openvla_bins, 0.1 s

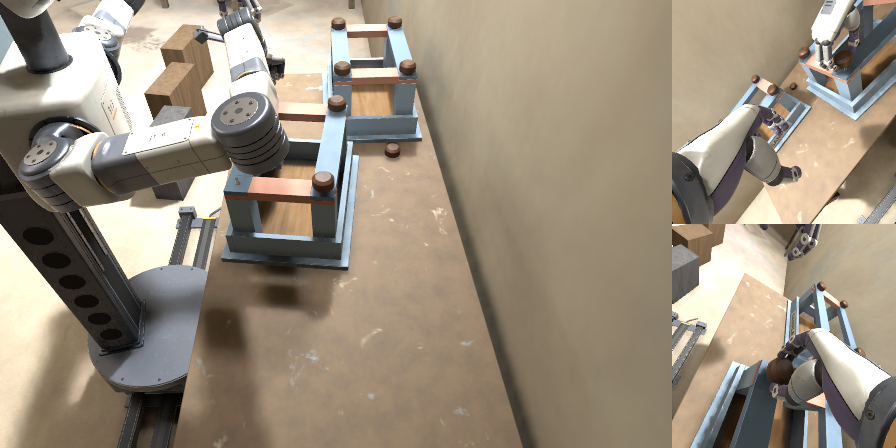R -177 -325 1103, 1 69 73, 24 -71 66, 39, tips 15 20 124, 24 73 125, 6 73 125, -10 42 56, -22 41 51. L -260 -548 1215, 1 68 73, -94 -24 24, 63, tips 15 -8 124, 24 -86 126, 6 -86 126, -10 -40 66, -21 -39 60. Camera 821, -1 -68 -73

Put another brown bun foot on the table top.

128 129 128 128 128 128 63 128 128 128 128 128 128 128 128 128 128 128 128 128 128 128 128 128 128 128 128 128 168 128 128 128 128 128 128 128 128 128 128 128 128 128 128 128
